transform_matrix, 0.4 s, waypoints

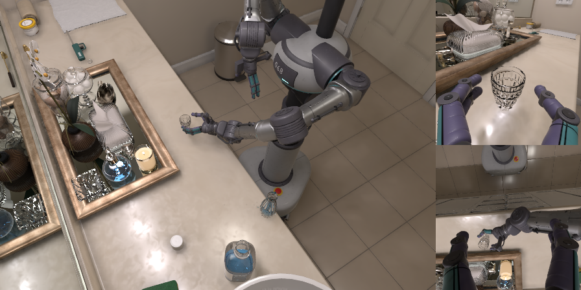R 275 18 251, 0 0 -100, 0 100 0, 83, tips 0 -50 96, 8 49 97, -8 49 97. L 430 -79 63, 56 -80 -21, -82 -58 0, 57, tips 0 35 96, 8 -34 97, -8 -33 97. Camera 683 546 918, -28 -48 -83, -86 50 0
right matrix: -1.000 0.000 0.001 0.275 0.000 1.000 0.000 0.018 -0.001 0.000 -1.000 0.251; gripper: 0.083; thumb: 0.000 -0.050 0.096; index: 0.008 0.049 0.097; middle: -0.008 0.049 0.097
left matrix: 0.124 -0.818 0.562 0.430 -0.168 -0.575 -0.800 -0.079 0.978 0.005 -0.209 0.063; gripper: 0.057; thumb: 0.000 0.035 0.096; index: 0.008 -0.034 0.097; middle: -0.008 -0.033 0.097

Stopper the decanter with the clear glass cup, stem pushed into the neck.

right matrix: -1.000 -0.001 0.001 0.275 -0.001 1.000 0.000 0.018 -0.001 0.000 -1.000 0.251
left matrix: 0.123 -0.817 0.563 0.436 -0.168 -0.576 -0.800 -0.087 0.978 0.004 -0.208 0.061; thumb: 0.000 0.034 0.096; middle: -0.008 -0.034 0.097
